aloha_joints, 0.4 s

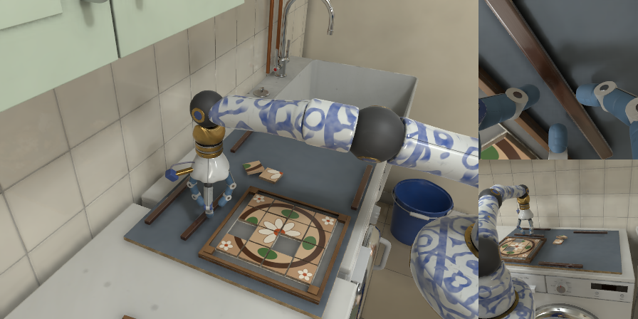R joints -30 71 -53 44 50 82 62, 679 144 43, 0 0 -100, 42 -91 0, 38, tips 0 -27 146, 23 13 147, -23 13 146. Torso joints 518. Base. Camera 307 768 651, 36 -75 -55, -90 -44 2
[-0.525, 1.231, -0.928, 0.761, 0.869, 1.424, 1.076, 0.26, 0.000, -0.027, 0.146, 0.023, 0.013, 0.147, -0.023, 0.013, 0.146, 0.518, 0.000, 0.000, 0.000]

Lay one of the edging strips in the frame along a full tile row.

[-0.527, 1.250, -0.914, 0.776, 0.872, 1.392, 1.038, 0.22, 0.000, -0.023, 0.146, 0.019, 0.011, 0.146, -0.020, 0.011, 0.146, 0.518, 0.000, 0.000, 0.000]
